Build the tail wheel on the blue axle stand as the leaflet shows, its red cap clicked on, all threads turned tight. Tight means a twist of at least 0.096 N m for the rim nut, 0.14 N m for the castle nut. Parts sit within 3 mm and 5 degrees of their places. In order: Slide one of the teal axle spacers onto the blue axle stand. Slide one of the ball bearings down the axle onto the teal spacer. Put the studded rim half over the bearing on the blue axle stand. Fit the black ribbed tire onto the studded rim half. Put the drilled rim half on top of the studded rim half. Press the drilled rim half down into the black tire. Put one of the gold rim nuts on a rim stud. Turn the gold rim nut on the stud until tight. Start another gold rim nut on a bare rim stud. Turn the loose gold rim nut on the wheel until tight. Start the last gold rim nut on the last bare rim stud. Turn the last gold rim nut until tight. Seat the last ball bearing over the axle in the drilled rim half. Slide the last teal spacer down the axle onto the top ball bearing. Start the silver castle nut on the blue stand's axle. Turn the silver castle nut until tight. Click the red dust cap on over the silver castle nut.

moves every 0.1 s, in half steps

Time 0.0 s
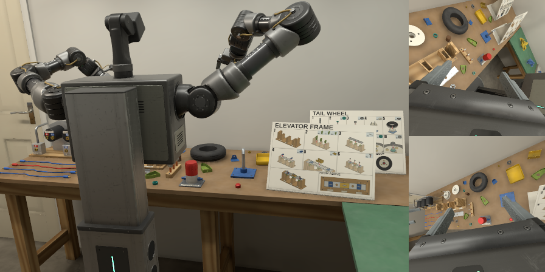C515 R527540627484572567592536483110e574491529 L403562669574567493530458415110e309531628

hold
L495510493504502501500
L487528487510506500500
L478558480514510501500
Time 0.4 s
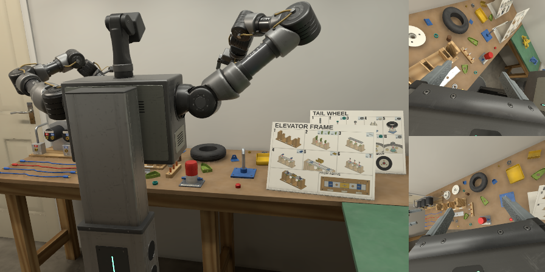C515 R527540627484572567592536483110e574491530 L401566667573568494528462412110e308533627

L471588475517510501460
L471608472518510499460
L470618471518510499460
L470620471517512498460
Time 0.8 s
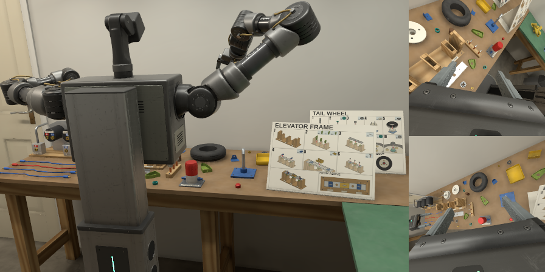C515 R527540627484572567592536483110e574491530 L395588661573568497521474406083e300543621

L471618472516510500465
L471620472516510500500e474540469
L471620472517508498500
L471620472517508498500
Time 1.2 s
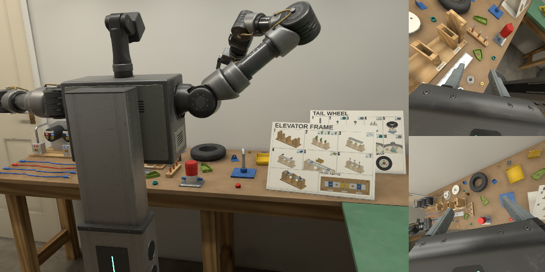C515 R527540627484572567592536483110e574491530 L390613656573568500514484402055e294552614

L471620472517508498500
L471616475517510498500
L473610476517508498500
L478592480514506498500
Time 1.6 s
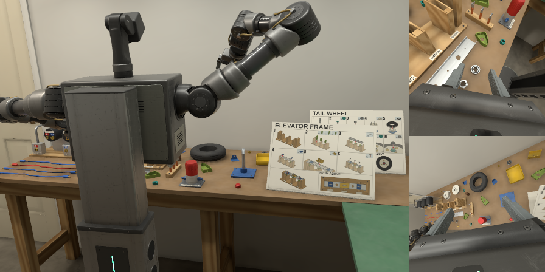C515 R527540627484572567592536483110e574491530 L384637651575567503508496400055e292561609

L484568485511506499500
L490542490507504498500
L495518496
hold
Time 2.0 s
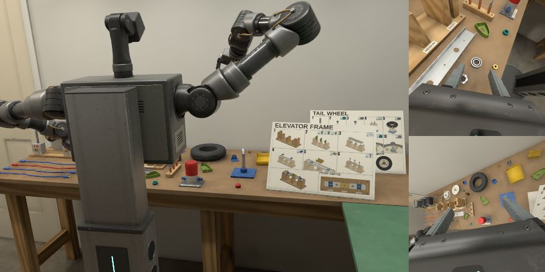C515 R527540627484572567592536483110e574491530 L382644649576565504505500400055e292565607

hold
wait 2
R503500500
R511502499502502501500
R522504497503504502500
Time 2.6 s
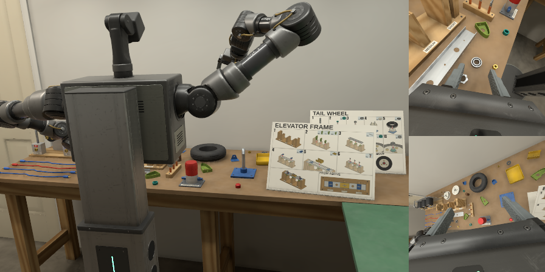C515 R528540627484572568591537483110e575492529 L382644649576565504506500400055e292565607

R534508499506506502500e513522480
R545512498506506502500e515528474
R549518496506508505500e522538469
R555524495508508506500e528550468
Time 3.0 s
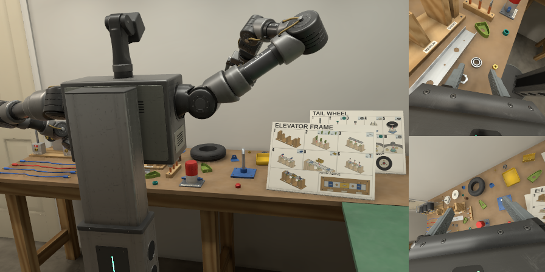C515 R537543627485568571589540480110e579498524 L382644649575565504506500400055e292565607

R559532496508508506500e530560468
R561542494508508506500e531570471
R557552496508508506500e531578474
R550562498507506508500e531586476
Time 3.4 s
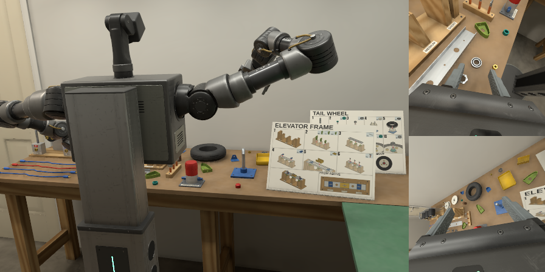C515 R549553626486563576586546478110e585512518 L382644649575565504506500400055e292565607

R539574503507504508500e530596485
R522582507507502508500e528604497 Le502494504
R504590514504498508500e525608510
R485596519502494507500e520610526
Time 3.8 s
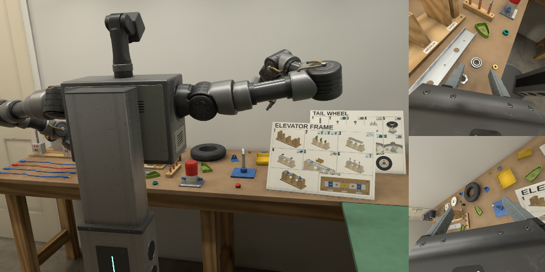C515 R553570628481560578583552480110e591533517 L382644649575566504506500400055e292564608

R465598526503490505500e514610534
R441596530503484502500e509610550
R420594534502480501500e502602565
R399584537502474497500e494588585
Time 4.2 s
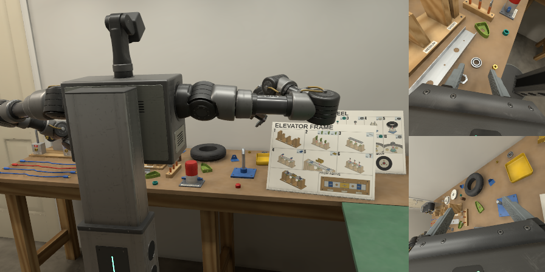C515 R540589634471557577584554492110e593556527 L382644649575566504506500400055e292564608

R387580533502470494500e485578593
R375572529503468490500e480572599
R369562524503464487500e475556605
R365554516505462484500e468542608
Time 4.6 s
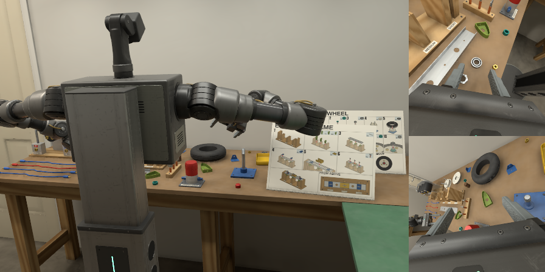C515 R514603641458559569587547514110e589571548 L382644649575566504506500400055e292564608

R370548510508462481500e465528605
R378542500507462478500e461518604
R387536495507462478500e455506602
R398532491509464476500e458494595
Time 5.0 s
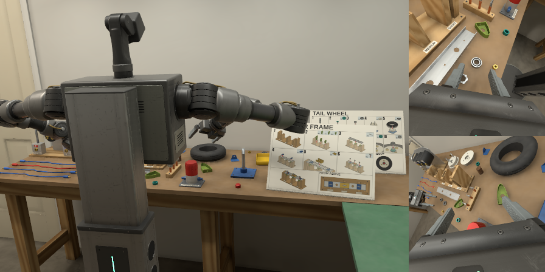C515 R489612641450562560586531540110e581575569 L382644649575566504506500400055e292564608

R412532486510464475500e459490585
R426528485510468475500e456486578
R438524484509470476500e461482569
R451520484509474479500e465478557
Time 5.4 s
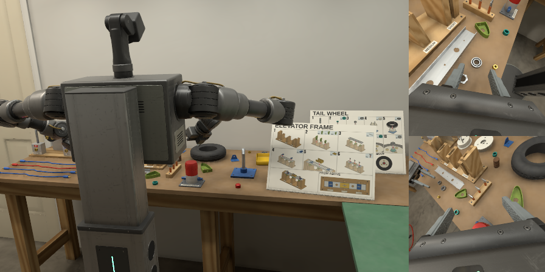C515 R474618638449567553579513560110e573572586 L382644649575566504506500400055e292564608

R463518486508478481500e470480548
R472516488508482483500e475482539
R482512491506486487500e478486528
R488508493503492492500e486490517
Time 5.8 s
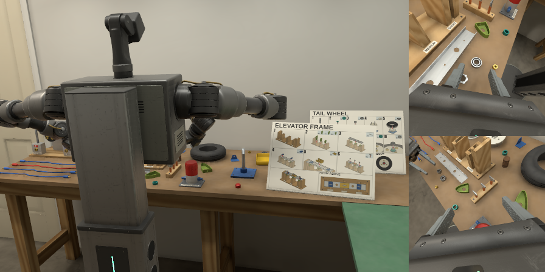C515 R469621636450570551572501569110e567569594 L382644649575565504506500400055e292564608

R492504497501496496500
hold
hold
hold
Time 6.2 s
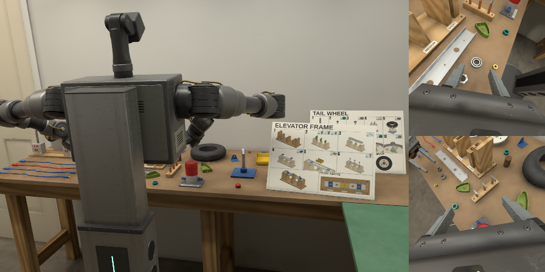C515 R468621636450571550571500570110e566568596 L382644649575565504506500400055e292564608

R487486494
R467476487500498500460
R436490478500498500460
R413516472500500500460
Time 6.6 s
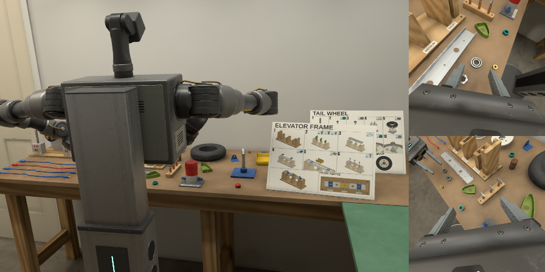C515 R459619632450571550571500571094e560565602 L382644649575566504506500400055e292564608

R402540469500500500460
R407556470500500500460
R421568471500500500472e417574524
R440572476e447586496
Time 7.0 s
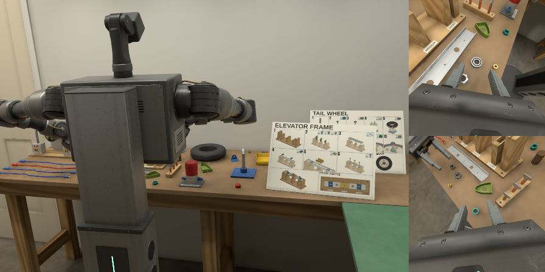C515 R441631627450571550571500571045e540576613 L382644649575565504506500400055e292564608

R466562486
R485550493
R497528498
hold
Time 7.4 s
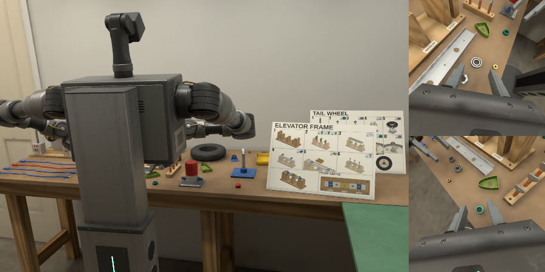C515 R438640625450571550571500571045e537590608 L382644649575566504506500400055e292564608

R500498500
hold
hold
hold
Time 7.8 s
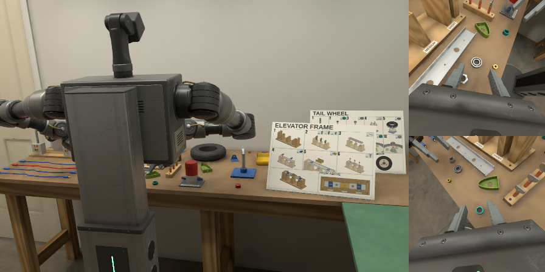C515 R438639625450571550571500571045e538590607 L382644649575565504506500400055e292564608

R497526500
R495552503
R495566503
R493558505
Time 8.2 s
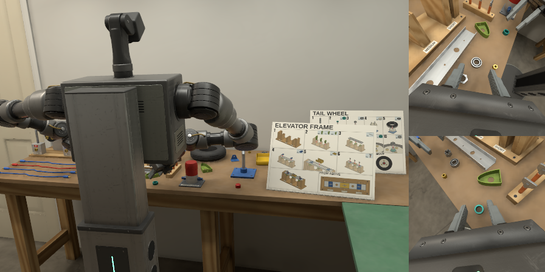C515 R437649626450571550571500571045e539599600 L382644649575566504506500400055e292564608

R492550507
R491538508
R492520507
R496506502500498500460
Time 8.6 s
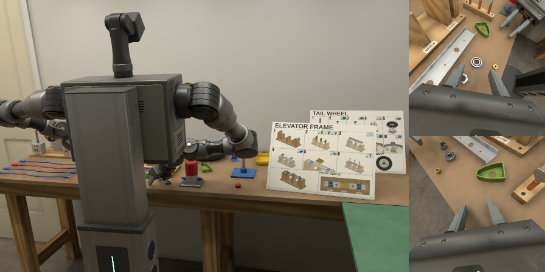C515 R435656627450571550571500571045e539606596 L382644649575565504506500400055e292564608

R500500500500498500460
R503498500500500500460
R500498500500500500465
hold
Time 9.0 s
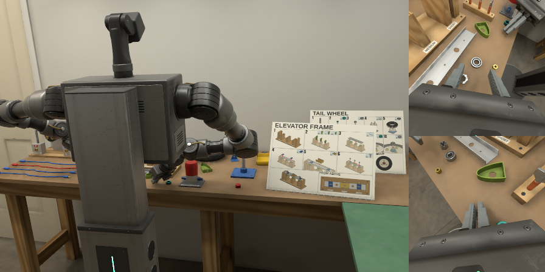C515 R435656627450571549570500571000e539605596 L382644649575565504506500400055e292564608

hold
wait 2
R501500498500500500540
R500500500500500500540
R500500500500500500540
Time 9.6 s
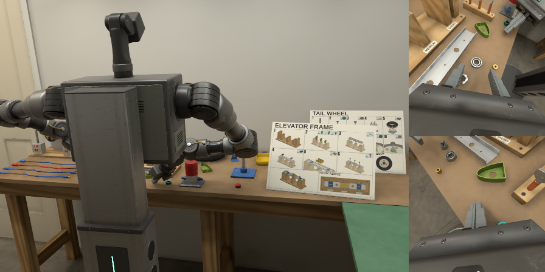C515 R435656627450571549570500571007e539605596 L382644649575565504506500400055e292564608

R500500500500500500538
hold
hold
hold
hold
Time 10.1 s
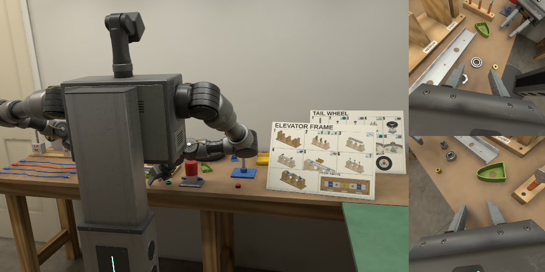C515 R435656627450571549570500571045e539605596 L382644649575565504506500400055e292564608

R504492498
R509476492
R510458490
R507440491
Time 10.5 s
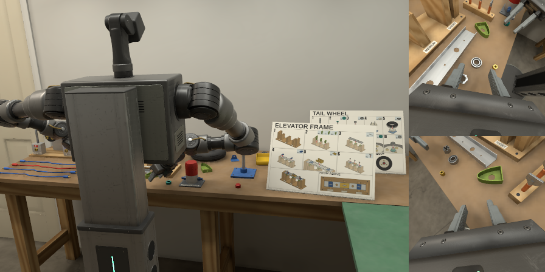C515 R437650626450571549570500571045e540603597 L382644649575565504506500400055e292564608

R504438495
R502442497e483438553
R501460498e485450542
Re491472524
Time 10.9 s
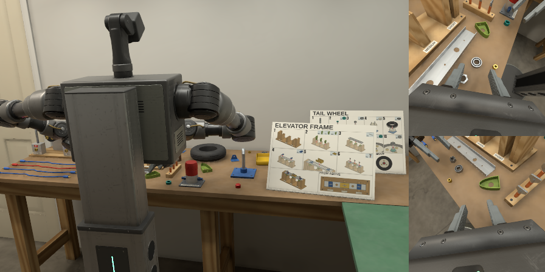C515 R437639625450571550570500571045e538592606 L382644649576565504506500400055e292564608

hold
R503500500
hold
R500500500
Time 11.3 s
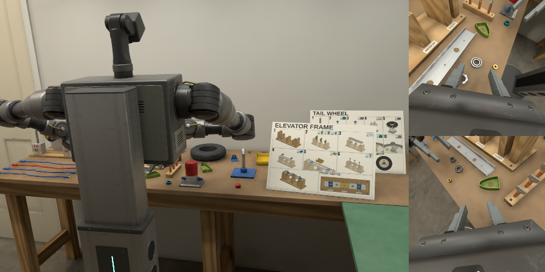C515 R437639625450571549570500571045e537591607 L382644649575565504506500400055e292564608

hold
hold
hold
R515478510498506499500 L497476508502492501500
R534458522497512498500 L491450518502482501500
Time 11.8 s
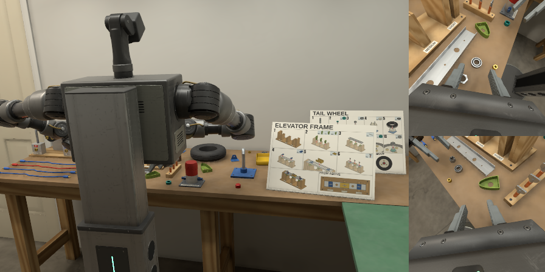C515 R438638626451571550571500570045e537588609 L382643649575566505507500400055e291564607

R562444541495522493500 L480424538500468503500
R586444555490528490500 L471412553498456503500
R603444569487532490500 L466402565498448503500
R613450574486532492500 L464402571499446504500
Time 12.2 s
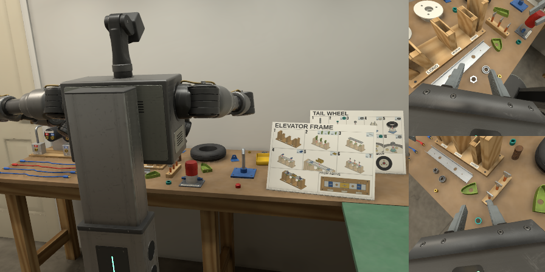C515 R454627636463576553582500557045e540565616 L376626660569567526535500406055e286557600

R614456575486532492500 L463404575499444504500
R613458574486532492500e556426478 L461404579498442503500
R608460570488532493500e547434476 L459410577498444503500
R599466565487530494500 L460420570498446503500e512474527
